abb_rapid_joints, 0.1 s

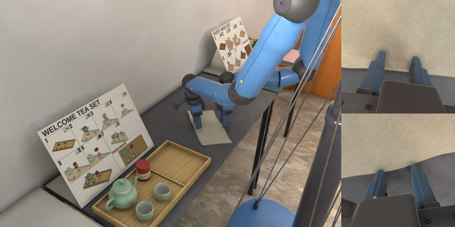R joints -27 -5 90 -1 -87 -14, 359 -76 20, -2 -2 -100, 66 -75 0, 40. L joints -24 17 63 10 -85 -116, 455 9 22, -15 -13 -98, -66 75 0, 40. Torso joints 806. Base. Camera -122 1116 863, 47 -70 -54, -83 -55 1
T_ROB_R: MoveAbsJ [-27.0,-5.0,90.4,-0.5,-87.1,-14.0], vmax, fine, tool0;
T_ROB_R: g_MoveTo 40.1;
T_ROB_L: MoveAbsJ [-23.6,16.6,63.2,10.1,-84.8,-116.1], vmax, fine, tool0;
T_ROB_L: g_MoveTo 40.0;
Set_torso [806.5];
Set_base [0.0,0.0,0.0];

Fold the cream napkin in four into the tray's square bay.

T_ROB_R: MoveAbsJ [-27.0,-4.7,88.9,-0.5,-86.0,-14.1], vmax, fine, tool0;
T_ROB_L: MoveAbsJ [-23.5,16.8,61.7,10.1,-83.4,-116.4], vmax, fine, tool0;
Set_base [0.0,0.1,0.0];
